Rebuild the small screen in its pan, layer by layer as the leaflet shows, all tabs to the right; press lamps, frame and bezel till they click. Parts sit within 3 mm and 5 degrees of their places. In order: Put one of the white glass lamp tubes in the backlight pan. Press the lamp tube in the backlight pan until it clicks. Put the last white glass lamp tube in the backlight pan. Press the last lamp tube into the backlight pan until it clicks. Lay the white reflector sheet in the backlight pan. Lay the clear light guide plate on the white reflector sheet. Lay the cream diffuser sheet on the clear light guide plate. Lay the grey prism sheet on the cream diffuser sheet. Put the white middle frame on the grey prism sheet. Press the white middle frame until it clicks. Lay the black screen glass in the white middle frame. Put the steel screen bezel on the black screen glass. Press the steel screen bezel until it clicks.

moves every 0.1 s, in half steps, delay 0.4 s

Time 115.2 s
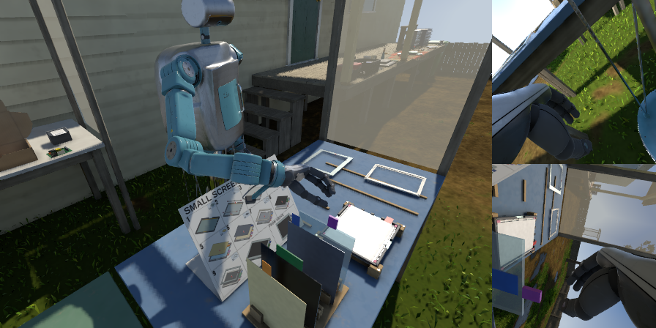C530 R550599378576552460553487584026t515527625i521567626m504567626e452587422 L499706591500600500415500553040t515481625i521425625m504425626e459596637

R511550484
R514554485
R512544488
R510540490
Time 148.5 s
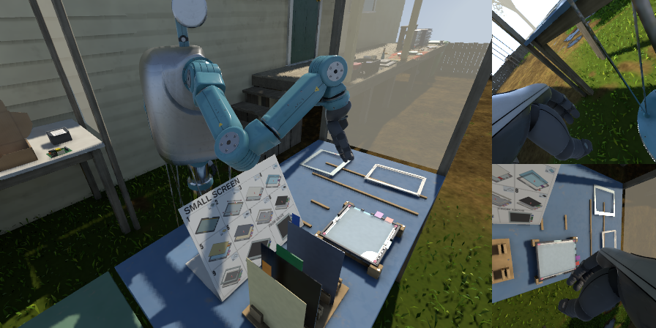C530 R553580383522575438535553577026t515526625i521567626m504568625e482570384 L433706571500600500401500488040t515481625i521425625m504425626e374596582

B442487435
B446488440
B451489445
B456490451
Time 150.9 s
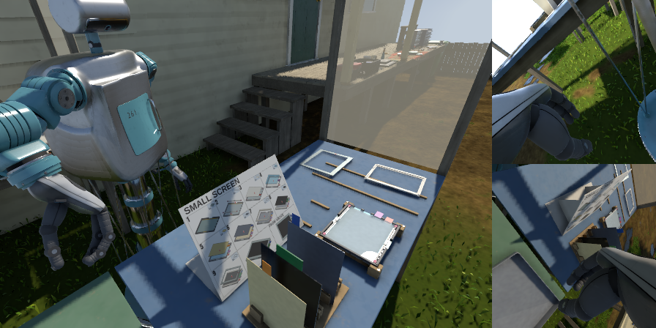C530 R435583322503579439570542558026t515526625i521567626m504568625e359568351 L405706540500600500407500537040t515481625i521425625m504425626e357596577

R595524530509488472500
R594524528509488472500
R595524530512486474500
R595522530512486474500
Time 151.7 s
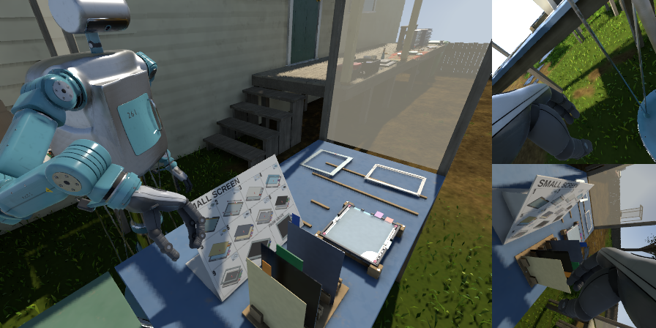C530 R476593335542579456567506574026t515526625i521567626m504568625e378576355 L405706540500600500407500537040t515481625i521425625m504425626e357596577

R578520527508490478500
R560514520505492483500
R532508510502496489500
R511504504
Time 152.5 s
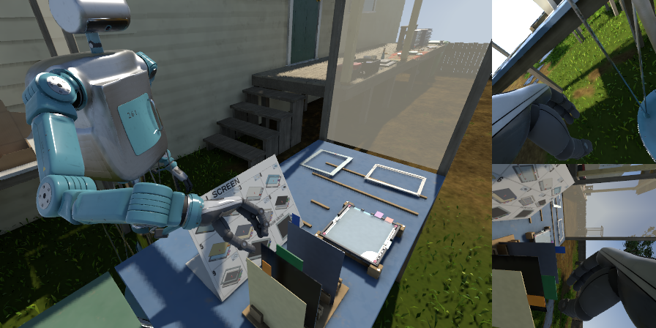C530 R504599344567568470556481581026t515526625i521567626m504568625e397583366 L405706540500600500407500537040t515481625i521425625m504425626e357596577

R514554485
R512544488
R510538490
R511534492
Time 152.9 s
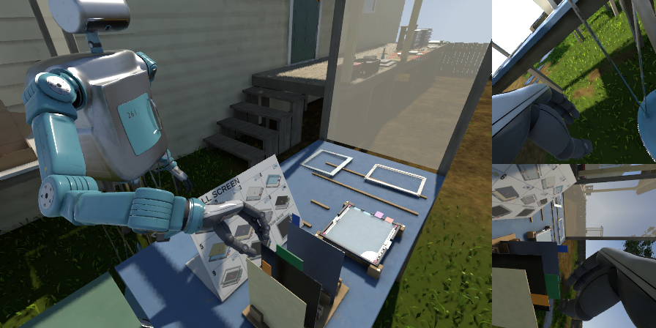C530 R505605343567568470556482581026t515526625i521567626m504568625e399584367 L405706540500600500407500537040t515481625i521425625m504425626e357596577

R507522493500500500500
hold
hold
Rt500505500i500496500m500497500
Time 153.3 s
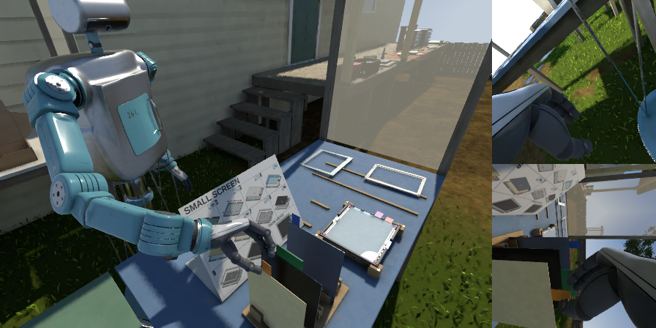C530 R508613341567568470555481581026t515526625i521567626m504568625e404584370 L405706540500600500407500537040t515481625i521425625m504425626e357596577

R500500500t500507500i500494500m500495500
Ri500493500m500495500
Rt500506500i500493500m500495500
Rt500505500i500493500m500495500
Rt500505500i500493500m500495500
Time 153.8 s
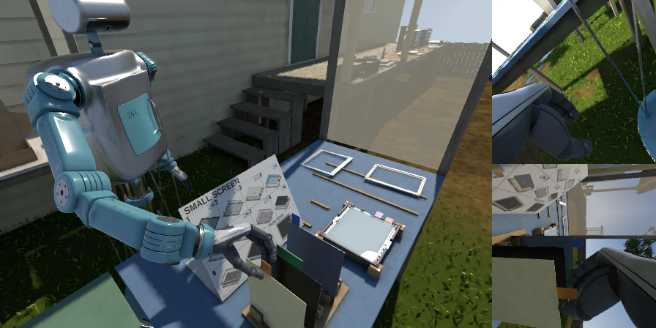C530 R508614340567568470555481581023t515528625i521565626m504566625e404583370 L405706540500600500407500537040t515481625i521425625m504425626e357596577

Rt500505500i500493499m500495500
Rt500505500m500495500
Rt500505500m500495500
Rt500500499i500499500m500495500
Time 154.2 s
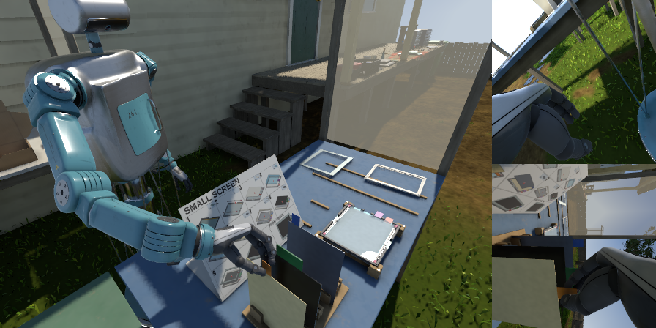C530 R508614340567568470555481581008t515535625i521557626m504560625e404583370 L405706540500600500407500537040t515481625i521425625m504425626e357596577

R500498500t501509497i500494498m500498499
R500488500t502523490i499484493m500495496
R500476500t504535482i498477488m500491494
R500460500t505537479i496475486m500490493
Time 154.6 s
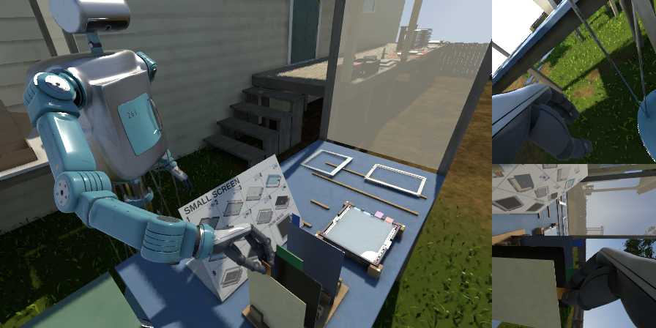C530 R508614340567568470555481581000t515539625i521553626m504554626e404583370 L405706540500600500407500537040t515481625i521425625m504425626e357596577

R500444500t504536480m501490495
R500418500
R500398500i498474486
R500388500m500489494
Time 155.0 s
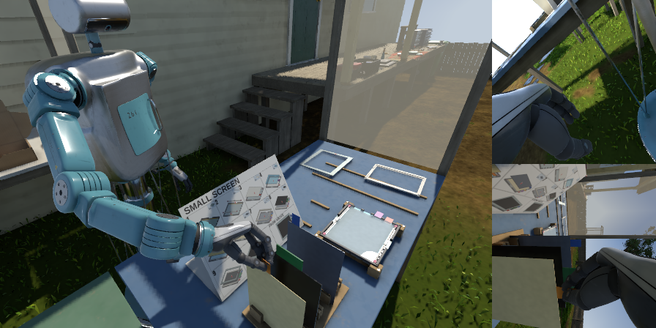C530 R508611340567568470556481581000t516542624i523551626m504552624e404582369 L405706540500600500407500537040t515481625i521425625m504425626e357596577

R500388500500498500500
R500386498
R500386500
R500386500
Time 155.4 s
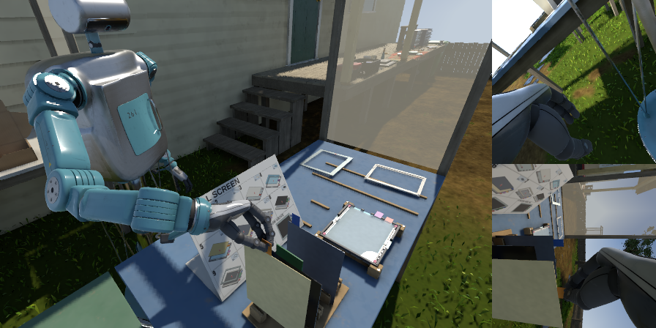C530 R508592340567568470556481581000t514543624i521551625m505553625e404577364 L405706540500600500407500537040t515481625i521425625m504425626e357596577

R498388500
R483398497498502502500
R462414493495504507500
R431450488492506514500
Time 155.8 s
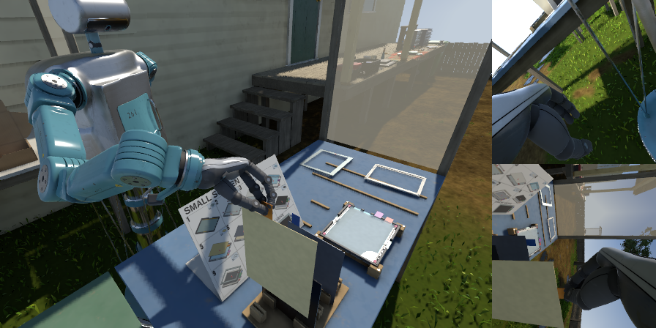C530 R508568340567568470555482581000t514542624i521551625m503553625e408566361 L405706540500600500407500537040t515481625i521425625m504425626e357596577

R404484485491508520500
R391502483490508522500
R391504483488508523500
R391504483488508523500
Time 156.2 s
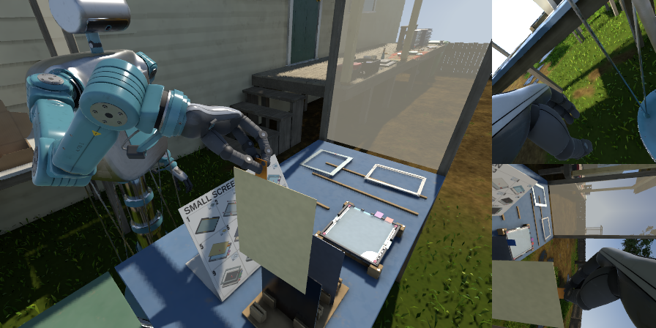C530 R502548339564570467557486581000t514542624i521551625m503553625e407557357 L405706540500600500407500537040t515481625i521425625m504425626e357596577

R391504483490508524500
R389506481490510524500e425486479
R389506481490510524500e426484483
R391506483488508524500e431488488
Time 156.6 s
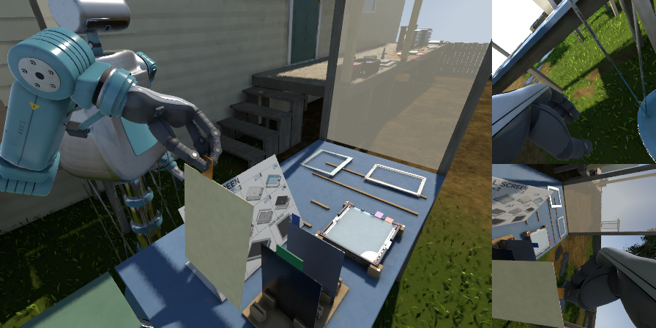C530 R479548335550575457564502577000t514542624i521551625m503553625e391557350 L405706540500600500407500537040t515481625i521425625m504425626e357596577

R391506483488508524500e436492493
R391506483488510524500e443498498
R391504483490510524500e449502501
R401504483490508522500e460506503
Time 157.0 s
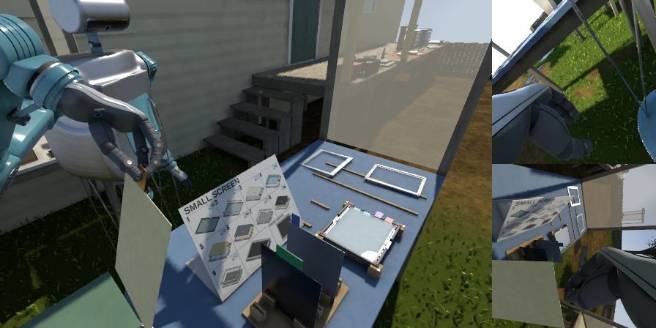C530 R455549331534578448567519572000t514542624i521551625m503553625e375554346 L405706540500600500407500537040t515481625i521425625m504425626e357596577

R412504485491508520500t507534481i498474485e466508504
R418506486491508520500e454498504
R427506487493506518500e444486504
R443502490494504513500e448478503
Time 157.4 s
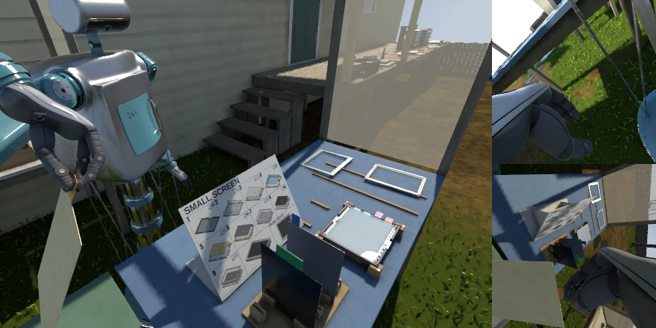C530 R432550327517578439567536565000t514542624i521551625m503553625e365555346 L405706540500600500407500537040t515481625i521425625m504425626e357596577

R473500495
hold
hold
R500500500500502502500
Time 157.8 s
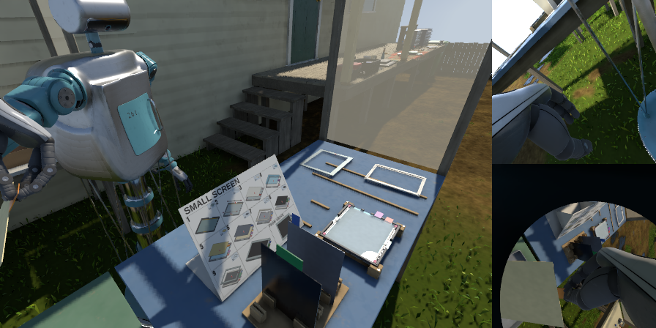C530 R415551324505575434565547559000t514542624i521551625m503553625e354554347 L405706540500600500407500537040t515481625i521425625m504425626e357597577

hold
hold
B501501501
B505503503
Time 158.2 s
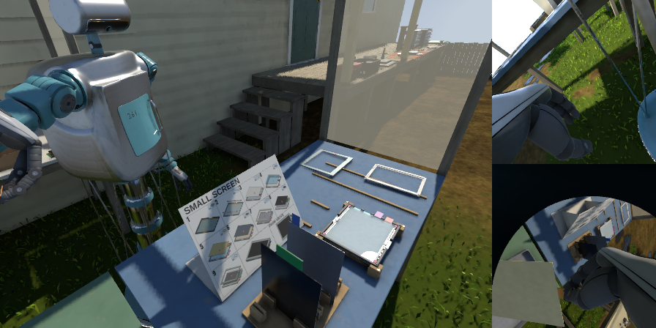C530 R413550323503575434565549558000t514542624i521551625m503553625e353553347 L405706540500600500407500537040t515481625i521425625m504425626e357597577

B510506506
B516509510
B522512513
B527515516
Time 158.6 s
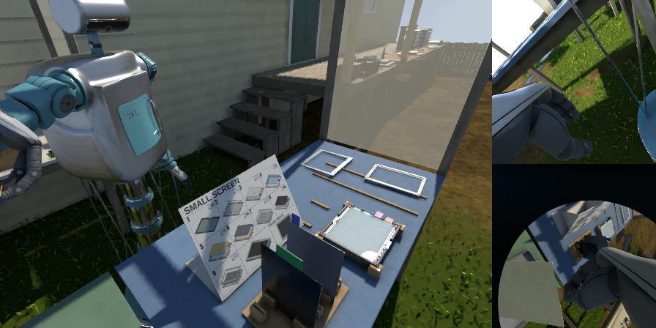C530 R413550324503575434565549558000t514542624i521551625m503553625e355553348 L405706540500600500407500537040t515481625i521425625m504425626e357597578

B531519520
B536522523
B540524525
B544526527
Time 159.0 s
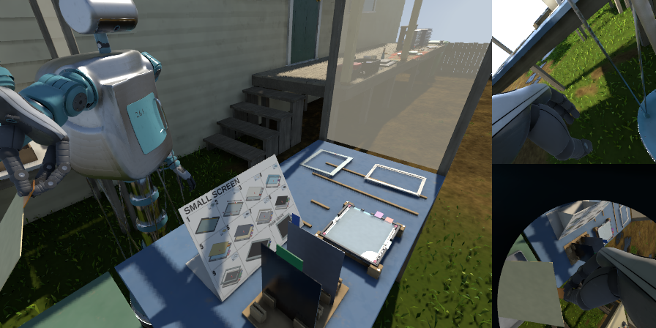C530 R427550328505575434563549560000t514542624i521551625m503553625e370553351 L412706544500600500406500534040t515481625i521425625m504425626e363597581

B548528530
B551531532
B553533534
Ri498473484m502488493 B555534535
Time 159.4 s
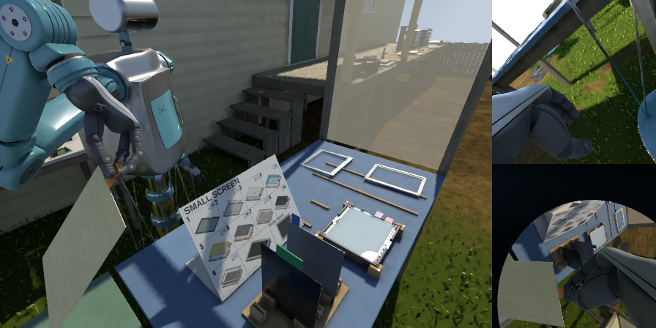C530 R457550340510575434558549565000t514542624i521551625m503553625e400553359 L425706555500600500404500526040t515481625i521425625m504425626e375597588

B558535536
B559536537
B559536538
B560537538
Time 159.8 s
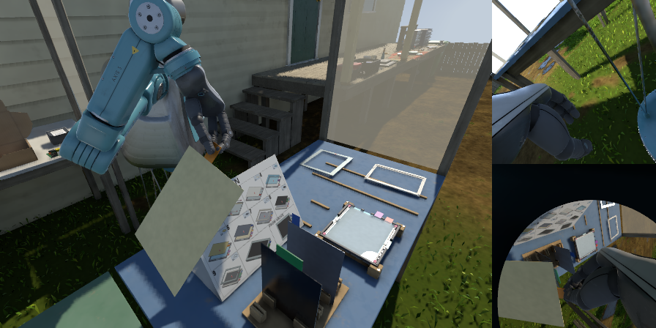C530 R496550361516575436551549570000t514542624i521551625m503553625e438553373 L442706570500600500401500516040t515481625i521425625m504425626e389597599

B560537537
B559536537
B558535536
B556534535
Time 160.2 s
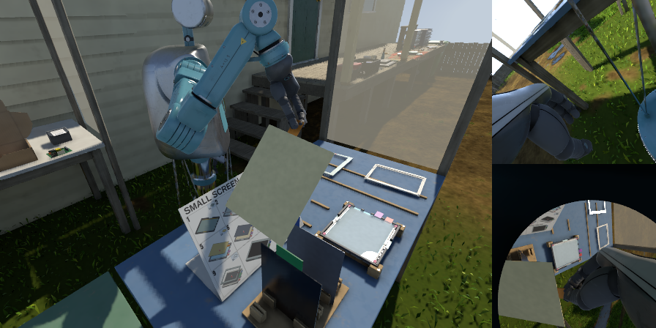C530 R538551388524575438542549576000t514542624i520551625m502553624e479553395 L460706590500600500400500505040t515481625i521425625m504425626e404597612

B553533534
B551531533
B548529530
B545527528
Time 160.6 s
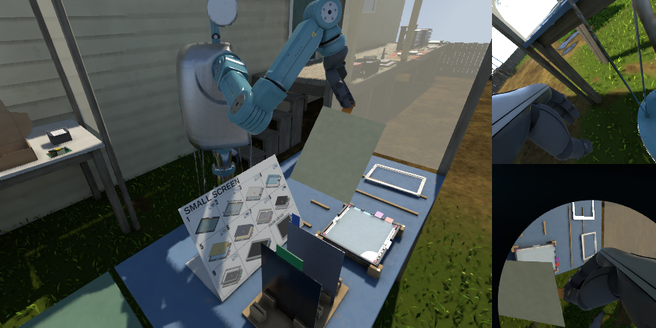C530 R576551420531575441533549580000t514542624i520551625m502553624e517553420 L475706612500600500400500493040t515481625i521425625m504425626e417597627

B541524526
B537522523
B532519520
B527516517
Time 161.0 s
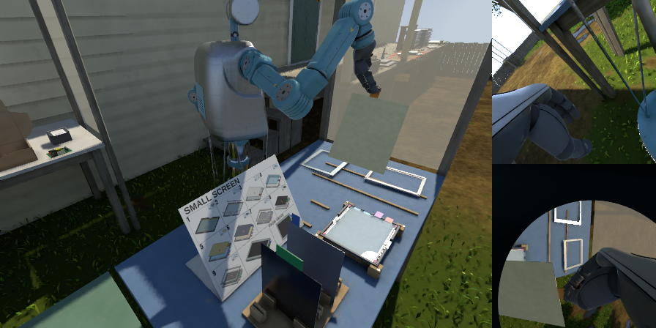C530 R605550452536575444525550583000t514542624i520551625m502553624e545553444 L486706632500600500401500483040t515481625i521425625m504425626e426597641

B522513514
B517510510
B512506507
B506503504
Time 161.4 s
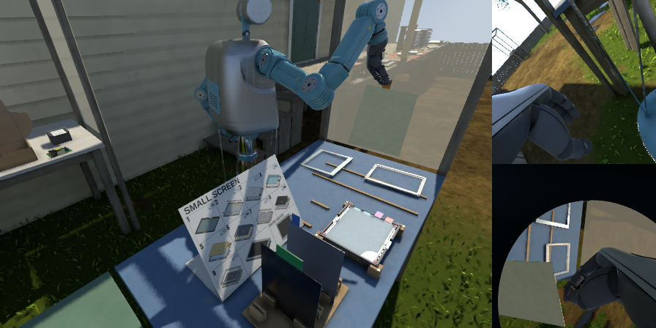C530 R624550475540575447519550585000t514542624i520551625m502553624e563553462 L492706647500600500403500476040t515481625i521425625m504425626e432597651

hold
hold
hold
hold
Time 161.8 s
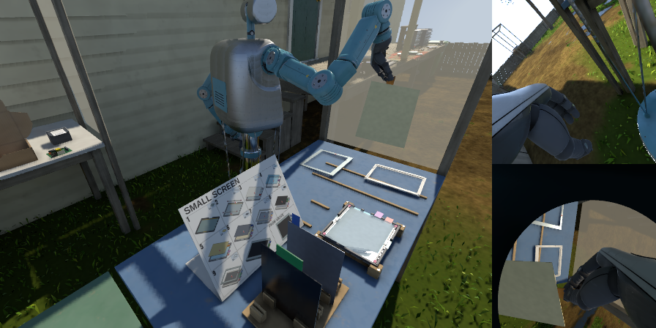C530 R632550485542575448517550585000t514542624i520551625m502553624e570553469 L495706653500600500404500474040t515481625i521425625m504425626e434597654

hold
R498526490494502503500e485510495
R494556477491504504500e466520490
R492578467487506506500e453520486
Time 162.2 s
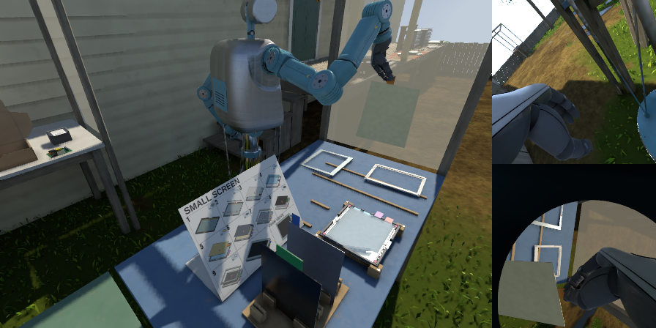C530 R631550485542575448517549585000t514542624i520551625m502553624e570553468 L495706653500600500404500474040t515481625i521425625m504425626e434597654

R493588463483506507500e449520487
R491594461481506507500e452528492
R491596461481506507500e457528496
R489596461481508509500e461522497
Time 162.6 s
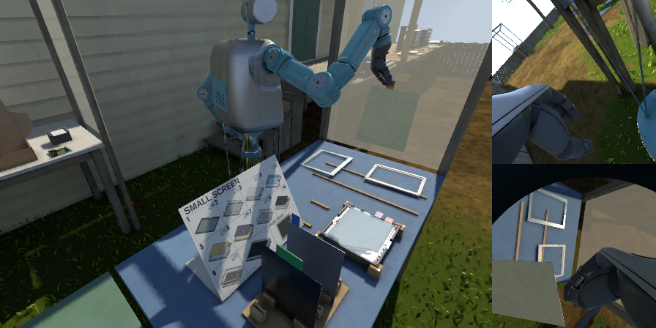C530 R631558482539573444518554583000t514542624i520551625m502553624e564556467 L495706653500600500404500474040t515481625i521425625m504425626e434597654

R489596459481508509500e465522500
R489594459481506509500i498472483m503489494e470526503
R489594459481506507500e474520503
R487596460481508507500m502490495
